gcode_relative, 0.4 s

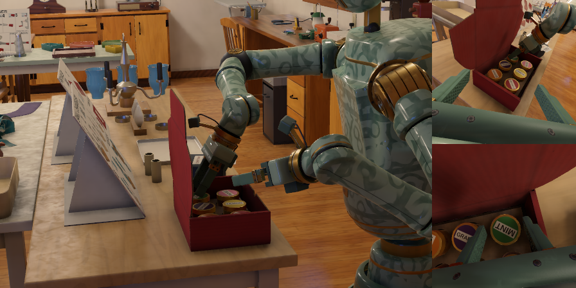R 519 33 73, 51 8 -86, 16 -99 0, 62. L 391 295 184, 55 -75 -36, -81 -59 -1, 110. Base. Camera 513 1667 630, -2 -96 -27, -100 3 -3

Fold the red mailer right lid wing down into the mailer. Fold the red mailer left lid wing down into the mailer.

T1 G91 G1 X-37.8 Y-8.7 Z49.0
